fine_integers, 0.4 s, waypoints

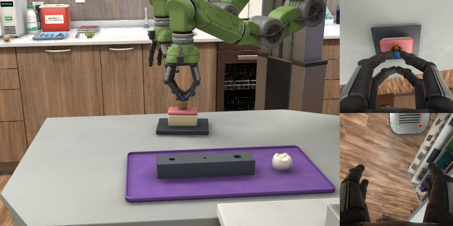R 357 -152 108, 0 0 -100, 0 100 0, 126, tips 18 -74 147, 18 74 147, -18 74 147, -18 -74 147. L 472 208 103, 0 0 -100, 81 -58 0, 9, tips 19 13 146, 18 -12 147, -18 -5 143, -18 5 143. Base. Camera 1073 1292 449, -43 -85 -31, -89 46 -1
35730,-15192,10778,-6,-31395,10,12610,1842,-7382,14668,1842,7364,14673,-1842,7364,14673,-1842,-7363,14674,47208,20776,10297,-27910,-14373,68,935,1899,1285,14597,1842,-1249,14674,-1842,-524,14345,-1842,524,14340,0,0,0

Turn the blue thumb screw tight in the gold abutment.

35730,-15241,10767,-6,-31386,-3,12610,1842,-7381,14669,1842,7362,14675,-1842,7362,14674,-1842,-7362,14675,47207,20719,10342,-27838,-14647,13,1198,1903,1478,14615,1842,-1417,14696,-1842,-674,14386,-1842,669,14378,13,-5,-2
